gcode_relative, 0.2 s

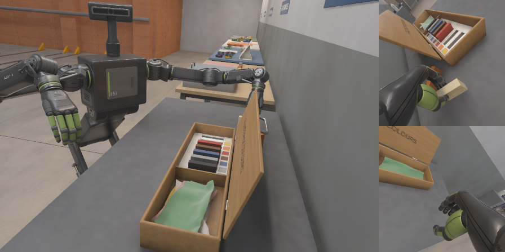R 484 -384 1010, 16 0 -99, 99 0 16, 37, tips 15 21 124, 21 73 126, 4 73 125, -13 73 121, -28 75 110. L 538 443 904, -2 8 -100, -43 90 8, 15, tips 15 -31 124, 24 -61 126, 6 -61 125, -10 -41 57, -22 -40 52. Base. Camera 1188 -615 1357, -65 65 -39, 68 73 7

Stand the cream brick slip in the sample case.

T1 G91 G1 X0.0 Y0.0 Z0.0 A0.0 B0.0 C0.0 S36.9
T2 G91 G1 X-10.0 Y-7.6 Z31.2 A0.0 B0.0 C0.7 S0.2
T2 M100 (little) -0.5 -1.2 -1.1
